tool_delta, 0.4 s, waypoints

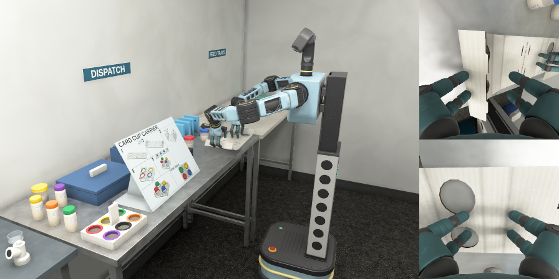R 177 671 2032, 1 100 3, -40 3 -92, 59, tips 19 -38 120, 19 38 120, -19 38 120, -19 -38 120. L 58 616 1756, 19 87 45, 35 -49 80, 60, tips 19 38 120, 19 -39 120, -19 -38 120, -19 38 120. Base. Camera 1530, 0 32 95, 100 0 0

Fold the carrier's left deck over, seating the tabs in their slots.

R500500506502500500507i500507502m500505501r500500500 L501532483499500500495t500500500i500504500m500504500r500499500 B500500500
